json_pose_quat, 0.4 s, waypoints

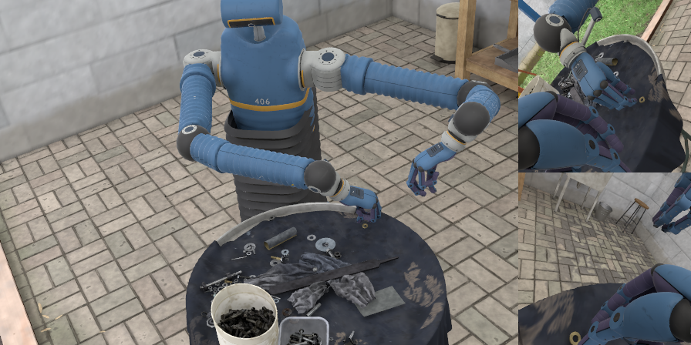R 678 445 39, -22 4 -98, -9 99 6, 6, tips 16 25 144, 15 58 142, 6 36 85, -9 31 71. L 665 619 150, 0 0 -100, -38 93 0, 15, tips 15 -27 144, 24 -56 142, 6 -57 142, -9 -31 71. Camera 2028 624 1191, -77 -27 -57, -25 96 -13
{"right": {"position": [0.678, 0.445, 0.039], "rotation": [0.108, 0.047, -0.993, -0.024], "gripper": 0.006, "thumb": [0.016, 0.025, 0.144], "index": [0.015, 0.058, 0.142], "middle": [0.006, 0.036, 0.085], "ring": [-0.009, 0.031, 0.071]}, "left": {"position": [0.665, 0.619, 0.150], "rotation": [0.002, -0.193, 0.981, -0.002], "gripper": 0.015, "thumb": [0.015, -0.027, 0.144], "index": [0.024, -0.056, 0.142], "middle": [0.006, -0.057, 0.142], "ring": [-0.009, -0.031, 0.071]}}

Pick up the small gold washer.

{"right": {"position": [0.671, 0.443, 0.028], "rotation": [0.108, 0.087, -0.990, -0.021], "gripper": 0.007, "thumb": [0.015, 0.025, 0.144], "middle": [0.007, 0.035, 0.085]}, "left": {"position": [0.665, 0.619, 0.149], "thumb": [0.015, -0.026, 0.144], "index": [0.024, -0.057, 0.142]}}
